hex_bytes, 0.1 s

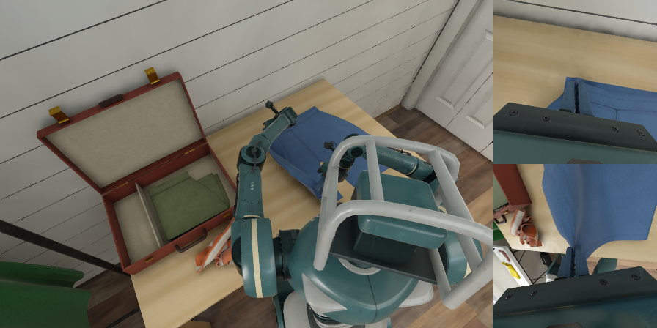R 192 858 436, -44 87 -24, 76 50 42, 4. L 22 933 802, -36 82 45, 87 12 49, 4. Base. Camera 1006, -8 84 54, 100 9 0

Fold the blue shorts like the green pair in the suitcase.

80B83B75D8627F9805F218148167DC81080580DF8A800800800
